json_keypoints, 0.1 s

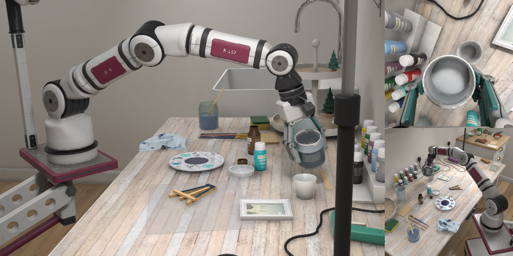R 730 -649 110, 24 -15 -96, -91 31 -28, 72. Camera -220 -1530 532, 54 80 -27, 82 -57 -4
{"arm": {"points": [701.8, -630.5, 224.7, 772.4, -663.1, 122.3, 688.6, -634.3, 96.9]}}

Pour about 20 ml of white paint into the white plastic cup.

{"arm": {"points": [685.8, -641.0, 217.1, 763.0, -665.7, 119.8, 692.3, -637.9, 90.7]}}
